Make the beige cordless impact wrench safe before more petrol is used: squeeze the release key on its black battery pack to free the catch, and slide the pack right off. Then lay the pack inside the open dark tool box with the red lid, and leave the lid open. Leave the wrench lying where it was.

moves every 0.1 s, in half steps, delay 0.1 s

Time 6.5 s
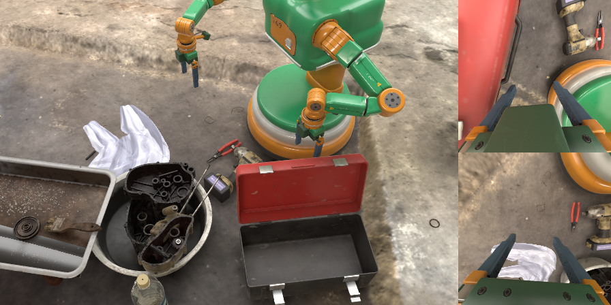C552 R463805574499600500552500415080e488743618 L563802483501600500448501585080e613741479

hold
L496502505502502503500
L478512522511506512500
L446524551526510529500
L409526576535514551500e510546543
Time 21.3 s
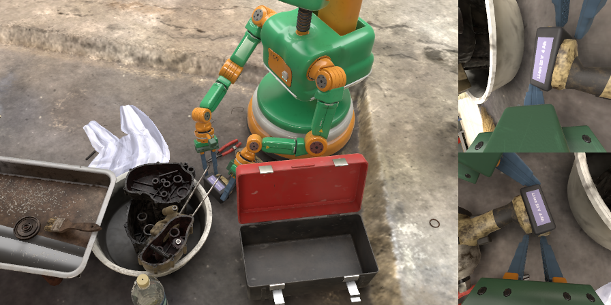C552 R483857500512588454405497470024e502792569 L495855472456580459543559568000e571803494

hold
hold
R505498497 L499500503
hold
R506498494495494498500 L498500505501500502500
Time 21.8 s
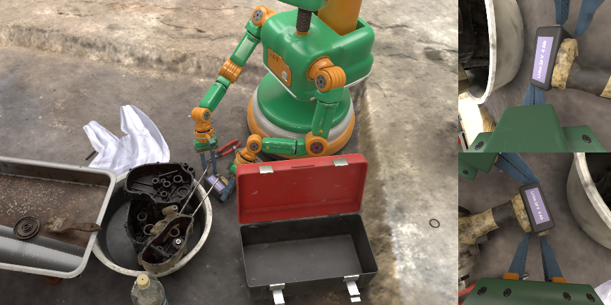C552 R482858500512588454405497470023e501792570 L495855471456580459544559568000e572803493

R509496491492492498500 L496500509504502503500
R512496489 L494500510
R513496486 L493500513
R515496485498500497500 L492500514
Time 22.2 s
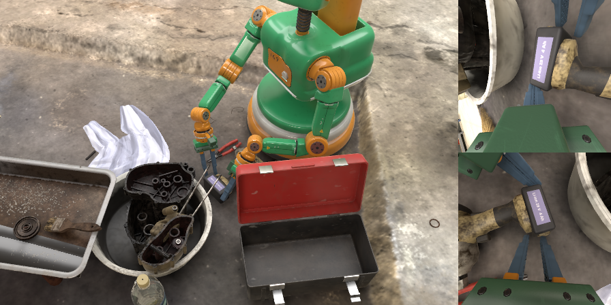C552 R483857500513587452406496467023e501792570 L495855471455580459543559568000e572803493

R515496482 L490500515
R517496481495500496500
L489500518
hold
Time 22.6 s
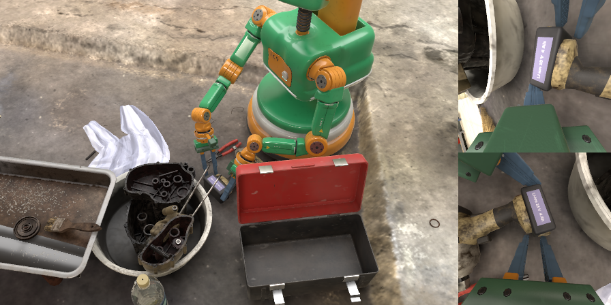C552 R483858500513588454405497469024e502792569 L495855471456580459543559568000e572803494

R515496482
hold
R517496481494500494500
R518496479494502494500 L487500518
R518496479493504492500
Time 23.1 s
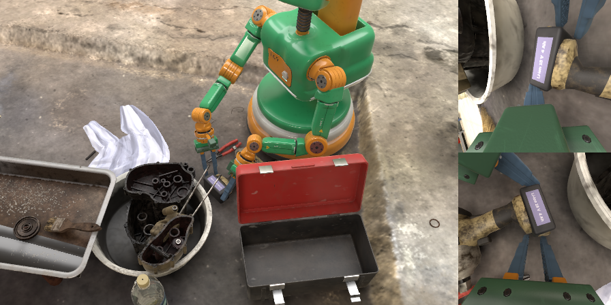C552 R483858500512588454404499471024e502792569 L495855472456580459543559568000e572803494

R520496478493504492500
R520496478493504492500
R518496479493504492500
R518496479493502492500
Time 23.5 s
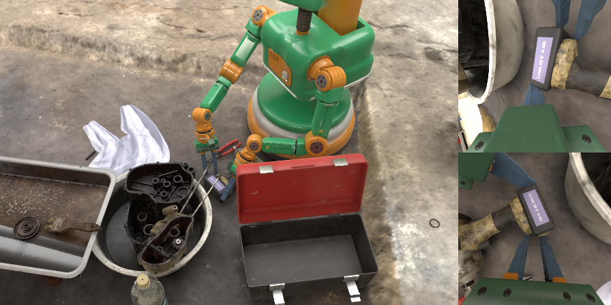C552 R483857500512588454403501477024e502792569 L495855472456580458543559568000e571803494

R518496479493502492500
R518496479493502492500
R520496478493504492500
R520496478493504492500
